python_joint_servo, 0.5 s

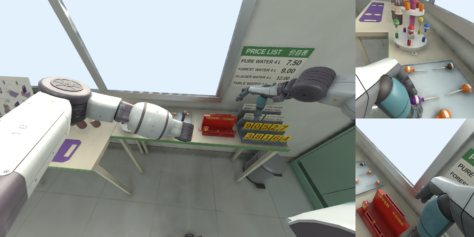R joints 61 95 -51 127 -117 44 -143, 569 -438 264, 10 2 -99, 98 15 10, 119, tips 21 -14 152, 30 130 154, 6 130 155. L joints 102 13 -121 104 44 -89 -163, 658 -51 26, 51 -29 -81, -23 -95 20, 10, tips 22 -36 152, 24 -80 153, 8 -54 89. Torso joints 508. Base. Camera 175 -12 677, 67 -10 -74, -15 -99 0
right.servo_j([1.072, 1.663, -0.888, 2.222, -2.037, 0.764, -2.488])
right.gripper.move(0.119)
right.move_thumb(0.021, -0.014, 0.152)
right.move_index(0.030, 0.130, 0.154)
right.move_middle(0.006, 0.130, 0.155)
left.servo_j([1.784, 0.220, -2.111, 1.813, 0.772, -1.551, -2.847])
left.gripper.move(0.010)
left.move_thumb(0.022, -0.036, 0.152)
left.move_index(0.024, -0.080, 0.153)
left.move_middle(0.008, -0.054, 0.089)
torso.move(0.508)
base.move(0.000, 0.000, 0.000)

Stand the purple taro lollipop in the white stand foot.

left.gripper.move(0.000)
left.move_thumb(0.022, -0.044, 0.151)
left.move_index(0.024, -0.073, 0.152)
left.move_middle(0.009, -0.054, 0.081)
